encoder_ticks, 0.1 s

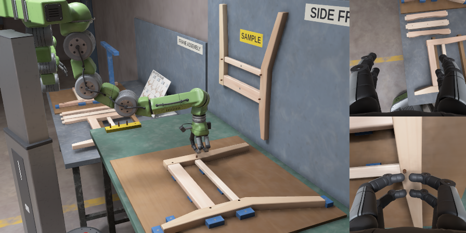R joints 37 6 41 50 140 119 36, 466 -483 886, 1 -1 -100, 40 92 0, 7, tips 18 -13 130, 18 10 129, -18 10 128, -18 -10 129. L joints 63 24 5 104 133 130 -138, 331 687 1064, 22 43 -88, 89 -46 -1, 126, tips 18 74 147, 18 -74 147, -18 -74 147, -18 74 147. Torso joints 803. Base. Camera -618 -1587 1646, 61 71 -36, 75 -66 -3
2465,2115,2519,2621,3637,3405,2461,7,18,-13,130,18,10,129,-18,10,128,-18,-10,129,2768,2319,2099,3233,3560,3532,479,126,18,74,147,18,-74,147,-18,-74,147,-18,74,147,803,0,0,2048

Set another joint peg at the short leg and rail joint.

2418,1991,2578,2746,3639,3414,2499,23,18,-19,131,18,20,130,-18,20,130,-18,-20,131,2770,2318,2099,3234,3562,3531,479,126,18,74,147,18,-74,147,-18,-74,147,-18,74,147,804,0,0,2048
